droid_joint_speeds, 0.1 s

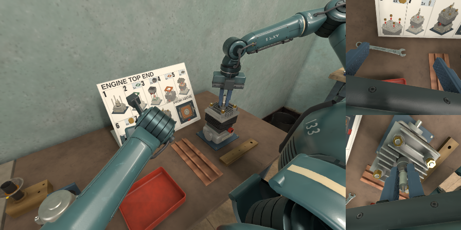R joints 131 22 -121 100 -54 73 105, 429 -78 186, 0 1 -100, -68 -73 0, 15. L joints 113 82 -103 139 -115 64 54, 432 267 184, 69 -13 -71, -18 -98 1, 110. Torso joints 361. Base. Camera 70 389 525, 69 -43 -58, -54 -84 -2

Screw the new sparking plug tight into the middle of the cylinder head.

[0.24, -0.15, -0.32, 0.01, 0.29, -0.23, 1.89, 0.92, 0.00, 0.00, 0.00, 0.00, 0.00, 0.00, 0.00, 0.00, 0.000, 0.000, 0.000, 0.00]
